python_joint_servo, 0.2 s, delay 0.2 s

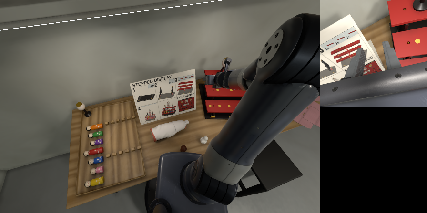R joints 15 28 106 82 19 81, 569 -59 291, 70 15 -69, 19 -98 -2, 36. Torso joints 573. Base. Head 6 57. Camera 10 161 825, 54 6 -84, 10 -99 0
arm.servo_j([0.260, 0.490, 1.856, 1.426, 0.339, 1.414])
arm.gripper.move(0.036)
torso.move(0.573)
base.move(0.000, 0.000, 0.000)
head.move(0.105, 0.995)

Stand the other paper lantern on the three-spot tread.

arm.servo_j([0.008, 0.390, 2.001, 1.284, 0.163, 1.675])
